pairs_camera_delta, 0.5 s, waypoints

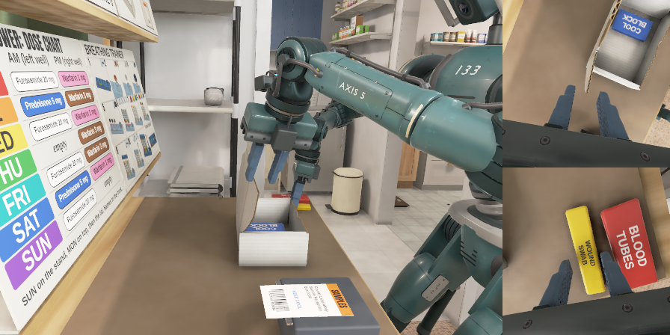R 122 93 1091, -23 94 25, 7 -24 97, 40. L 18 12 669, -27 81 52, 95 12 30, 31. Base. Camera 387, 3 -97 -24

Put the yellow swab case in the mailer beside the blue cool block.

R: position x=-1 y=+9 z=+3 rotation rx=+0.0 ry=+0.0 rz=+0.1 grip=-24
